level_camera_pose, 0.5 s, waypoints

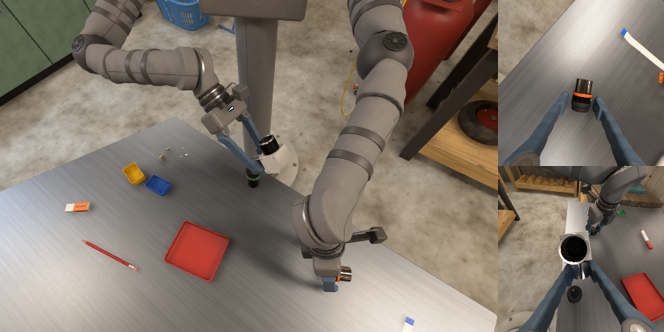R 14 514 305, 56 62 -54, -52 -23 -82, 24. L 165 638 88, 24 95 -18, -12 -16 -98, 51. Camera 662, -2 87 50, 100 3 0
R504629326556562446448477418024 L541660272524595482488484402051

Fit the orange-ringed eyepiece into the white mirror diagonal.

R504628326557562446447477418000 L541660272524595482488485402004
